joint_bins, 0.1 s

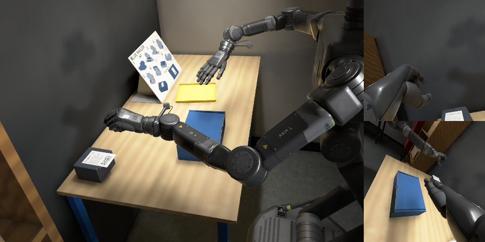R joints 69 66 -76 106 106 -46 -36, 447 -207 1013, 8 16 -98, 42 89 17, 30, tips 56 104 74, 27 144 97, 4 153 102, -18 144 98, -40 122 86. L joints 50 30 -52 72 -40 -36 101, 734 239 1053, 84 -1 -55, -54 -21 -82, 17, tips 15 -24 124, 15 -70 125, 6 -44 74, -10 -40 66, -22 -39 60. Torso joints 374. Base. Camera 186 975 1649, 29 -77 -57, -95 -30 -9

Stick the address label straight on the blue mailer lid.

117 126 141 128 123 125 129 80 128 128 128 128 128 128 128 128 128 128 128 128 128 128 128 120 121 144 127 123 135 118 46 128 128 128 128 128 128 128 128 128 128 128 128 128 128 128 121 128 128 128
